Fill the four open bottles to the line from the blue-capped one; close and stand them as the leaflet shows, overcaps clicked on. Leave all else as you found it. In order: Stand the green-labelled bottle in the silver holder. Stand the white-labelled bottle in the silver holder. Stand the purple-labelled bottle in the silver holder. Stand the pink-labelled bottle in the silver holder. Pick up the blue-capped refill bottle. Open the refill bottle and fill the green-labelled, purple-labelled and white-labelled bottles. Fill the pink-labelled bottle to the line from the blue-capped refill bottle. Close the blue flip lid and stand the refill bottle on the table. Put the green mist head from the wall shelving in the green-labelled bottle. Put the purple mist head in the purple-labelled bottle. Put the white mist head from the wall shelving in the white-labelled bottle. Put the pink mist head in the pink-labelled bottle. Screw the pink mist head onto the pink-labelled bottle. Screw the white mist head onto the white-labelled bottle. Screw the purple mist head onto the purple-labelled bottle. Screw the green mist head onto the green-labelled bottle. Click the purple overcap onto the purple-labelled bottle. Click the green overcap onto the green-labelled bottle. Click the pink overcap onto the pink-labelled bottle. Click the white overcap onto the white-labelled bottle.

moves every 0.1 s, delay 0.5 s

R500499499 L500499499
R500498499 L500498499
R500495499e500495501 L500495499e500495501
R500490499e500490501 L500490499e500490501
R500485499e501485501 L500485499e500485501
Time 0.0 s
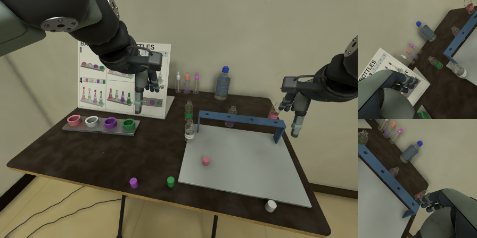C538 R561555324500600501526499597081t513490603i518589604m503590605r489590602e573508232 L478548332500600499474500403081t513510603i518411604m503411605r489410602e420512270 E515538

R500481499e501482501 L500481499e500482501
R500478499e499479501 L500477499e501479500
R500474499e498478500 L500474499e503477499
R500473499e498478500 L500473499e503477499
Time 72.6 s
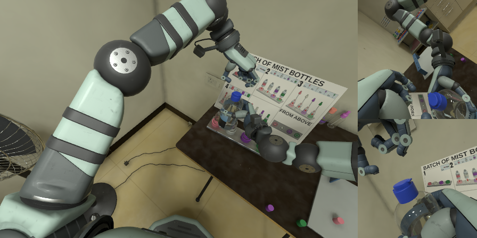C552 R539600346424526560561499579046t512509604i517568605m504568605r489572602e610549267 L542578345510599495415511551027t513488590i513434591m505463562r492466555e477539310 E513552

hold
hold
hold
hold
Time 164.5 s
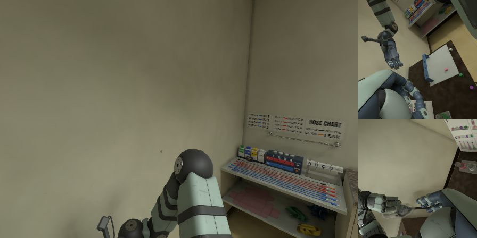C510 R453594293516469406431564467081t512489603i518587605m503590605r489590602e507544336 L442603248500600500474500404000t514467590i516458591m506463557r492466551e413552160 E430510

B491500471
B488500460
B485500451
B483500442
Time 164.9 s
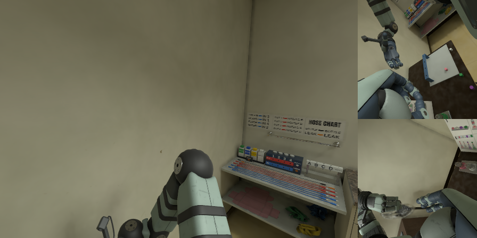C510 R453594293516469406431564467081t512489603i518587605m503590605r489590602e507544336 L442603248500600500474500404000t514467590i516458591m506463557r492466551e413552160 E430510

B481500434
B479500430
B477500426
B476501421
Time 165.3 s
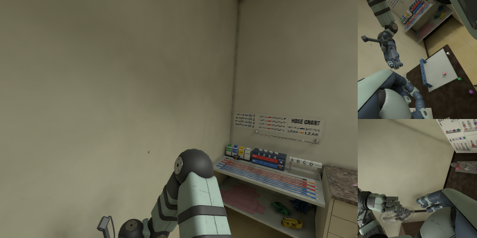C510 R454594293516469406431565467081t512489603i518587605m503590605r489590602e507543336 L443603248500600500474500404000t514467590i516458591m506463557r492466551e414552160 E430510

B477501420
B476501420
B477500423
B478500426
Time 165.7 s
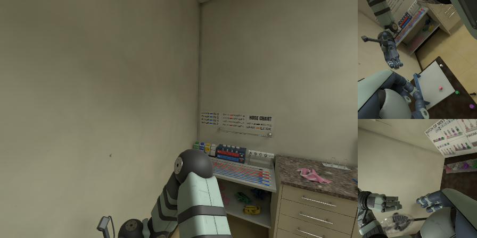C510 R453594292516469406431564467081t512489603i518587605m503590605r489590602e507543336 L443603248500600500474500404000t514467590i516458591m506463557r492466551e413552160 E430510

B480500432
B481501438
B484500445
B486500454
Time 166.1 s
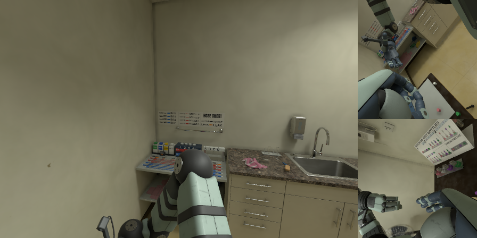C510 R453593292516469406431564467081t512489603i518587605m503590605r489590602e506543336 L442603248500600500474500404000t514467590i516458591m506463557r492466551e413552160 E430510

B489500463
B492500472
B496500484
B498500493
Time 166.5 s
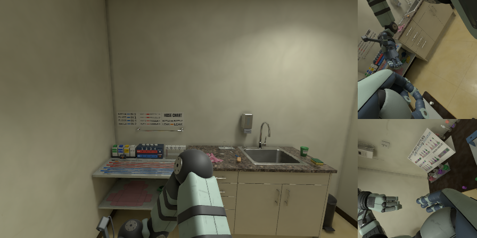C510 R453594292516469406431564467081t512489603i518587605m503590605r489590602e506543336 L442603248500600500474500403000t514467590i516458591m506463557r492466551e413552159 E430510

B498498493
B497496484
B495493472
B493491461
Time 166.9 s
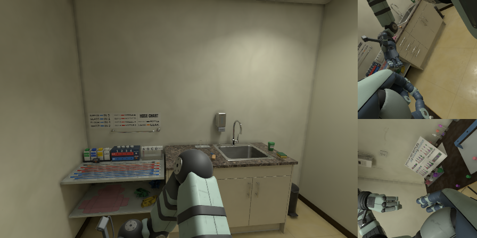C510 R453593293516469406431564467081t512489603i518587605m503590605r489590602e506544336 L442603248500600500474500403000t514467590i516458591m506463557r492466551e412552160 E430510

B491489452
B489487443
B487486436
B486485430
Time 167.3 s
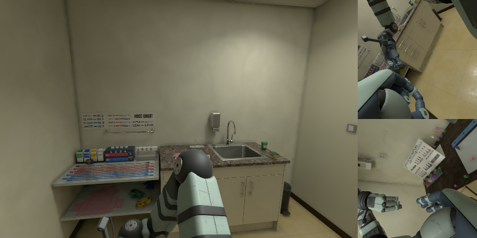C510 R453594293516469406431565467081t512489603i518587605m503590605r489590602e508544337 L442603248500600500474500403000t514467590i516458591m506463557r492466551e414552161 E430510

B485484427
B484482423
B484482420
B484483420
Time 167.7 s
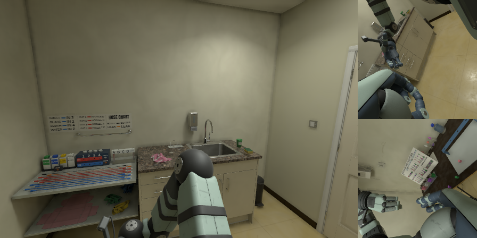C510 R453593293516469406431564467081t512489603i518587605m503590605r489590602e507543336 L443603248500600500474500404000t514467590i516458591m506463557r492466551e413552160 E430510

B484483421
B485483426
B487484431
B488486436
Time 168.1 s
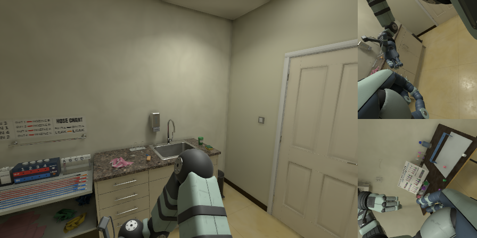C510 R453594293516469406431565467081t512489603i518587605m503590605r489590602e507543336 L443603248500600500474500404000t514467590i516458591m506463557r492466551e413552160 E430510

B489488442
B490489451
B492491461
B495493472
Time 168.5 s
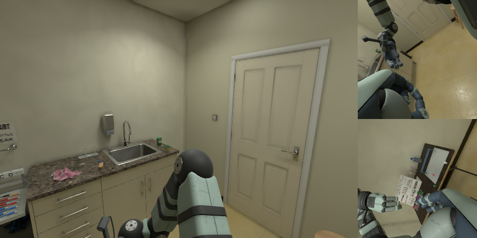C510 R453594292516469406431564467081t512489603i518587605m503590605r489590602e506543336 L442603248500600500474500404000t514467590i516458591m506463557r492466551e413552159 E430510

B497496482
B499498492
B500498493
B501496486
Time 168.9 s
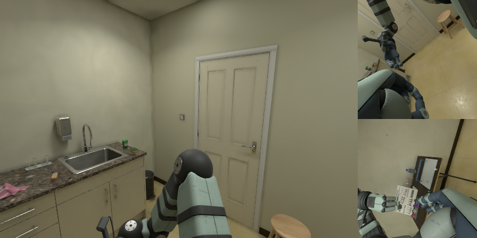C510 R453594292516469406431564467081t512489603i518587605m503590605r489590602e506543336 L442603248500600500474500403000t514467590i516458591m506463557r492466551e413552159 E430510

B501493474
B502489463
B502486453
B502483445
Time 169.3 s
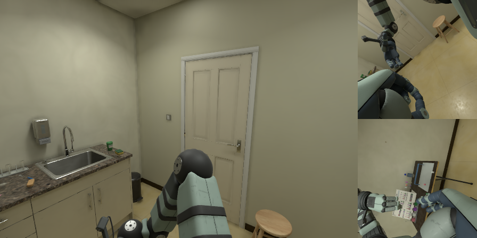C510 R453594292516469406431564467081t512489603i518587605m503590605r489590602e506543336 L442603248500600500474500403000t514467590i516458591m506463557r492466551e412552159 E430510

B502481438
B503480431
B503479426
B502477423
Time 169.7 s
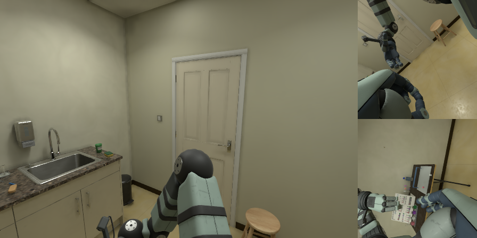C509 R453593293516469406431565467081t512489603i518587605m503590605r489590602e507544338 L442603248500600500474500403000t514467590i516458591m506463557r492466551e413552161 E430510

B502476420
B502477420
B503477421
B503478425
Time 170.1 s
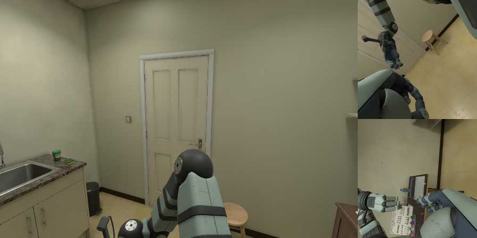C510 R453594293516469406431565467081t512489603i518587605m503590605r489590602e507543336 L442603248500600500474500404000t514467590i516458591m506463557r492466551e413552160 E430510

B503479429
B502481435
B502483442
B502486451
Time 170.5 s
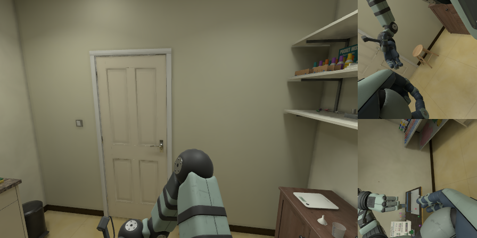C510 R453594293516469406431564467081t512489603i518587605m503590605r489590602e507543336 L443603248500600500474500404000t514467590i516458591m506463557r492466551e413552160 E430510

B502488460
B501491471
B501494480
hold
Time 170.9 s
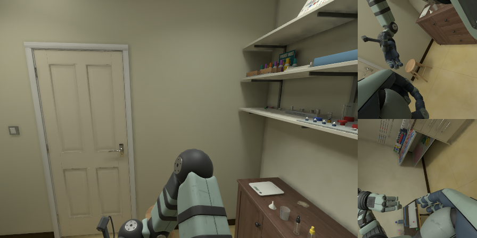C510 R453594292516469406431564467081t512489603i518587605m503590605r489590602e507543336 L442603248500600500474500404000t514467590i516458591m506463557r492466551e413552159 E430510

hold
hold
hold
hold
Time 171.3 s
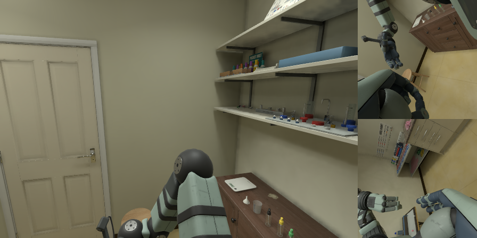C510 R453594292516469406431564467081t512489603i518587605m503590605r489590602e506543336 L442603248500600500474500404000t514467590i516458591m506463557r492466551e413552159 E430510

hold
B501499500
B502497499
B505494498
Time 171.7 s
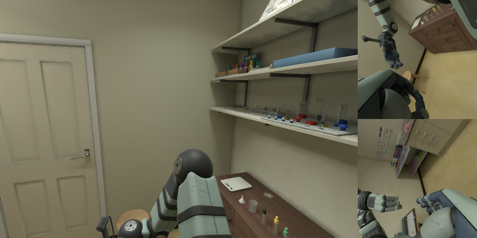C510 R453593292516469406431565467081t512489603i518587605m503590605r489590602e506543336 L442603248500600500474500403000t514467590i516458591m506463557r492466551e413552160 E430510

B508490496
B511486495
B514482493
B517479492
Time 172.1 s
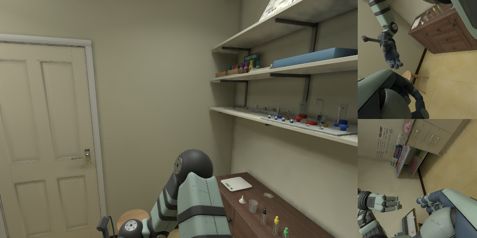C510 R453594293516469406431564467081t512489603i518587605m503590605r489590602e506544336 L442603248500600500474500403000t514467590i516458591m506463557r492466551e413552160 E430510

B519476491
Lt501497500i500503499 B522472490
B525469489
Lt501498500i501502499 B527466488
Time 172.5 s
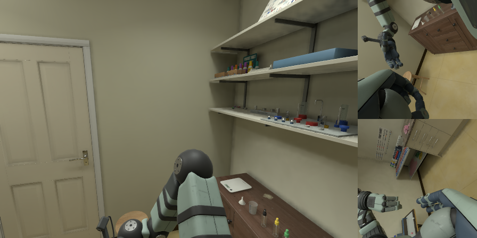C510 R453593293516469406431565467081t512489603i518587605m503590605r489590602e506544339 L442603248500600500474500403000t514467590i516458591m506463557r492466551e412552163 E430510

Lt501498499 B529463486
B531460485
B533457484
B535455484
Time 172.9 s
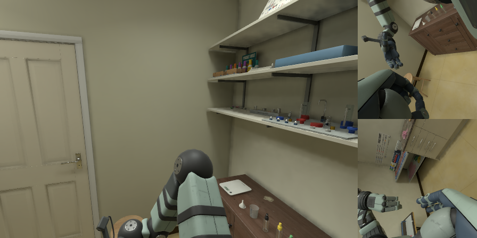C510 R453594293516469406431565467081t512489603i518587605m503590605r489590602e506544337 L442603248500600500474500403000t514467590i516458591m506463557r492466551e413552161 E430510

Lt500499499 B537452483
B539450482
B541448481
B542446480
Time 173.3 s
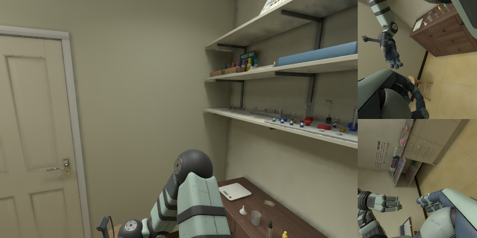C510 R453594293516469406431565467081t512489603i518587605m503590605r489590602e506544337 L442603248500600500474500403000t514467590i517458592m506463557r492466551e413552161 E430510

B542445480
B543444479
B545443479
B546442479
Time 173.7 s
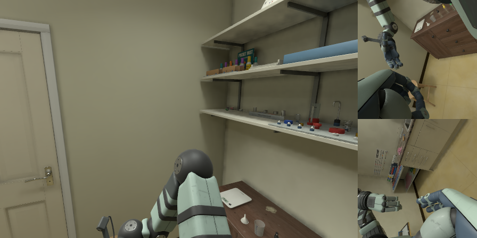C510 R453593293516469406431565467081t512489603i518587605m503590605r489590602e506544341 L442603248500600500474500404000t514467590i517458592m506463557r492466551e411552165 E430510

B546440479
B546439478
B546440478
B546441478
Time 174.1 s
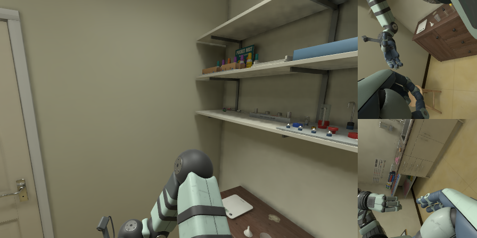C510 R453594293516469406431564467081t512489603i518587605m503590605r489590602e506543340 L442603248500600500474500404000t514467590i517458592m506463557r492466551e411552165 E430510

B546441478
B545442479
B546441479
B544443479
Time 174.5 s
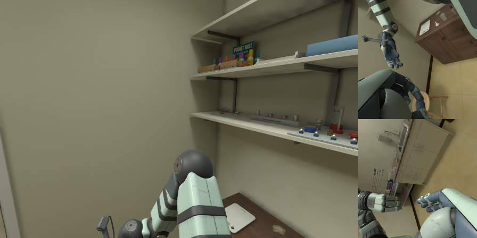C510 R453594293516469406431565467081t512489603i518587605m503590605r489590602e507544337 L442603248500600500474500404000t514467590i517458592m506463557r492466551e413552160 E430510

B544444479
B543445480
B541447481
B539449481
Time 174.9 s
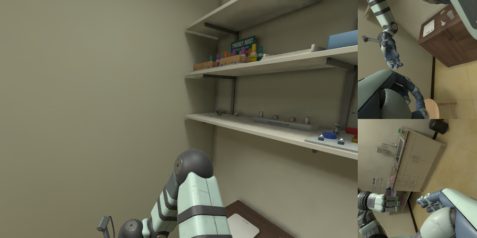C510 R453593293516469406431564467081t512489603i518587605m503590605r489590602e507543337 L442603248500600500474500404000t514467590i517458592m506463557r492466551e413552160 E430510

B538451482
B537453483
B535455484
B533458485
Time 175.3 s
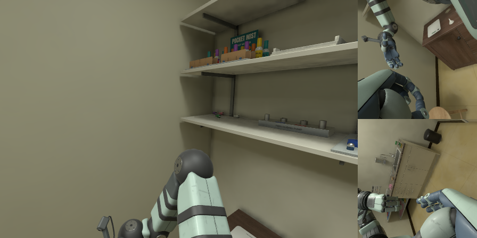C510 R453594292516469406431564467081t512489603i518587605m503590605r489590602e507543340 L443603248500600500474500404000t514467590i517458592m506463557r492466551e412552164 E430510

B531460485
B529463486
B526467488
B524470489
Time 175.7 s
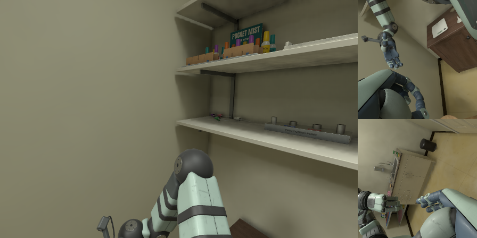C510 R453593292516469406431564467081t512489603i518587605m503590605r489590602e507543336 L442603248500600500474500404000t514467590i517458592m506463557r492466551e413552160 E430510

B521473490
B519476491
B516480493
B514484494
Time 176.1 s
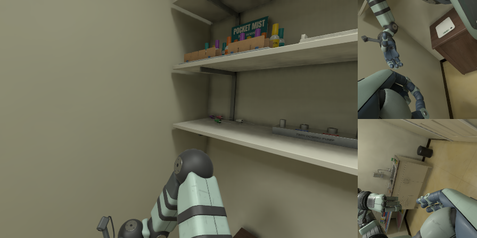C510 R453594292516469406431564467081t512489603i518587605m503590605r489590602e507543336 L443603248500600500474500404000t514467590i517458592m506463557r492466551e413552159 E430510

B511487495
B507490496
B504494498
hold
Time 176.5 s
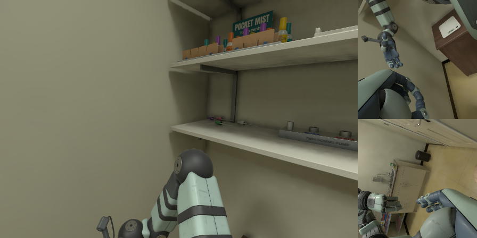C510 R453594292516469406431564467081t512489603i518587605m503590605r489590602e507543336 L442603248500600500474500404000t514467590i517458592m506463557r492466551e413552159 E430510

hold
hold
hold
hold
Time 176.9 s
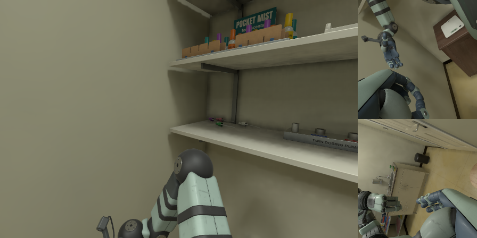C510 R453594292516469406431565467081t512489603i518587605m503590605r489590602e507543336 L443603248500600500474500404000t514467590i517458592m506463557r492466551e413552159 E430510

hold
hold
hold
hold
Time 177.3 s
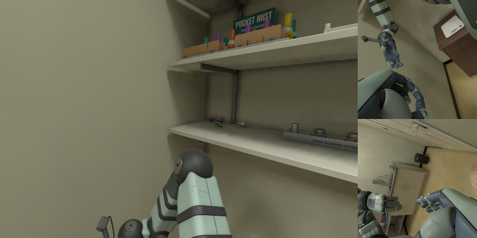C510 R453593293516469406431565467081t512489603i518587605m503590605r489590602e506543337 L442603248500600500474500403000t514467590i517458592m506463557r492466551e413552160 E430510

hold
hold
Lt501501502i499497504m499501504
Lt500511510i498482513m499501518r500500501
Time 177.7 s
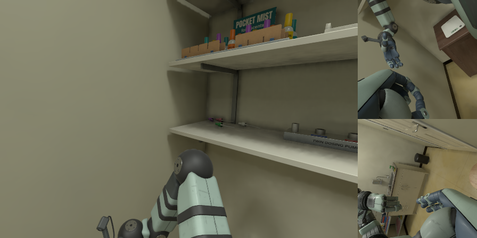C510 R453594293516469406431564467081t512489603i518587605m503590605r489590602e507544336 L442603248500600500474500403000t514467590i517458592m506463557r492466551e413552160 E430510

Lt499530515i500464514m498480541r500500502
Lt497535511i503460507m500459542r500501504
Lt500531503i504473500m501449527
Lt500517499
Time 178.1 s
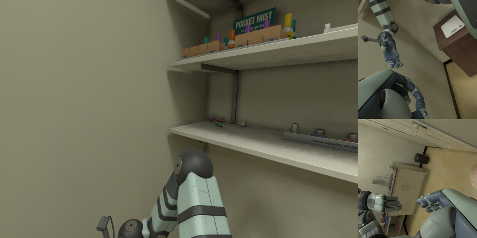C510 R453594293516469406431564467081t512489603i518587605m503590605r489590602e507544336 L442603248500600500474500404000t514467590i517458592m506463557r492466551e413552160 E430510

Li502496499m501483501r500500501
Lt499504499i501497499m500493500
Lm500497500
hold
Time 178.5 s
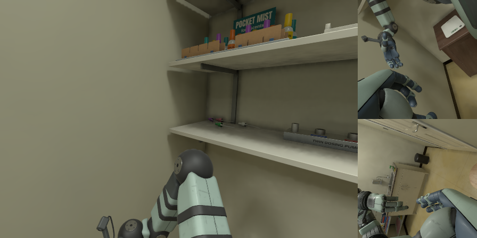C510 R453594293516469406431564467081t512489603i518587605m503590605r489590602e507544336 L442603248500600500474500403056t513497605i517419606m504438602r492466554e413552160 E430510

hold
Ri499502499m500494500r500499500
Ri498502499m500475496r500483501
Ri496502499m501455479r501456489
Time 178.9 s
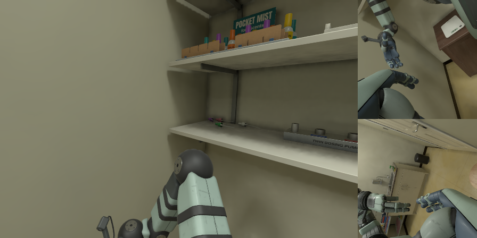C510 R453594293516469406431564467081t512489603i518587605m503590605r489590602e507544336 L442603248500600500474500404081t513509604i520412605m505412605r492466555e413552160 E430510

Ri496503499m501456465r502447464
Rm501474464r502465455
Rm500491481r501488466
Rm501498493r501499486
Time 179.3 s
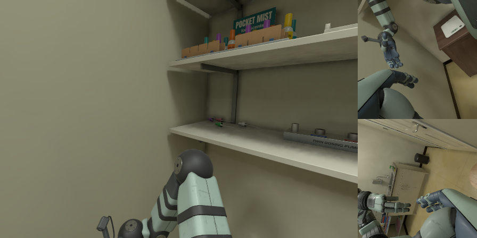C510 R453594293516469406431564467081t512489603i518587605m503588605r489590602e507544336 L442603248500600500474500404081t513511603i520411604m505410605r492466555e413552160 E430510

Rm500499495r500500495
R501500500501500499500t501502501i500494502r500500498
R499506506504503496500t501505501i500491501m500500497
R496512513509506492500t500508501i499488501
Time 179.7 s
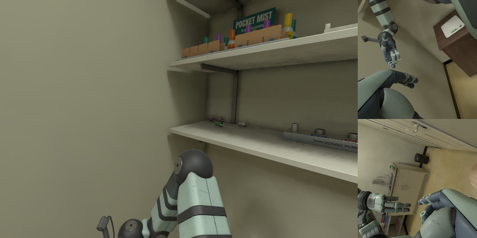C510 R453594293516469406431564467061t512489603i514588604m504538573r491534571e507544336 L442603248500600500474500404081t513511603i520411604m505410605r492466555e413552160 E430510

R495518523514509487500t500510501i500489500
R496521532517511484500t500510501i500490500
R498518538518513484500t500507499i500490500e484481480
R500515542519514484500t500506499i500490500e482481477
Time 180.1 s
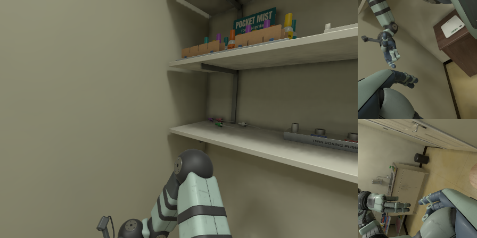C510 R453594293516469406431565467060t512490603i513588604m505536563r491534556e507543336 L442603248500600500474500404081t513511603i520411604m505410605r492466555e413552160 E430510

R503510542519514486500t500507499i500496500e483484478
R505505542519514487500t500509500i500497500e484486478
R508499546520515488500t500501500i500496500e488486478
R511494548520516488500t500511499i501485497m500500498r500500498e492487479
